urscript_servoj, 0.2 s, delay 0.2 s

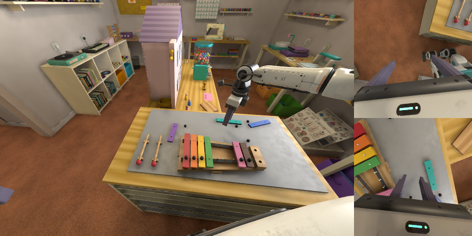R joints 99 56 -110 82 -83 78 -15, 514 -385 89, 0 0 -100, 62 -78 -1, 45. L joints 128 87 -100 127 109 -111 44, 293 372 259, 0 0 -100, 0 -100 0, 128. Torso joints 361. Base. Head -14 44. Camera 150 -20 534, 70 -17 -70, -24 -97 0
servoj([1.7214, 0.9769, -1.9188, 1.4236, -1.4473, 1.3651, -0.2546]) # right
rq_move(166) # right
servoj([2.2394, 1.5244, -1.7425, 2.2231, 1.9110, -1.9393, 0.7602]) # left
rq_move(0) # left
set_torso([0.361])
set_base([0.000, 0.000, 0.0000])
set_head([-0.2442, 0.7685])

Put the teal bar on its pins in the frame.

servoj([1.6553, 0.9026, -1.8828, 1.1310, -1.4109, 1.3714, -0.7809]) # right
servoj([2.2383, 1.5250, -1.7433, 2.2239, 1.9102, -1.9383, 0.7601]) # left
